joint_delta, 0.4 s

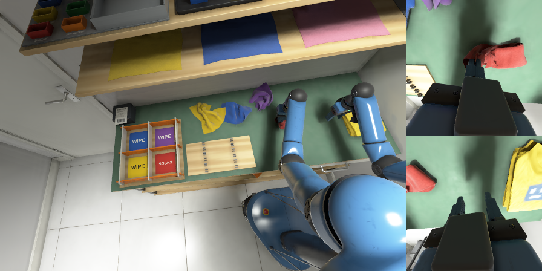R joints -3 14 96 0 -110 -2, 514 -195 98, 0 0 -100, 9 -100 0, 49. L joints -19 24 76 -4 -100 6, 556 65 69, 1 7 -100, -21 -98 -7, 3. Torso joints 706. Base. Camera 112 444 1044, 39 6 -92, -11 -99 -11

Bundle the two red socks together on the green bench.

L493505494493498508497 B500500500
